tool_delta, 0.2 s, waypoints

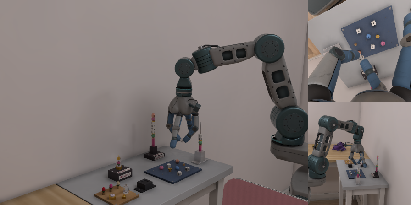R 109 398 1250, 0 100 0, -93 -1 36, 9, tips 0 -13 158, 112 0 148, 0 15 157, -113 0 147. Camera 521, 0 21 98, 100 -1 0

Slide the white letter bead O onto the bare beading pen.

R464482467501500515491t500503498i500500500m500495498r501500501
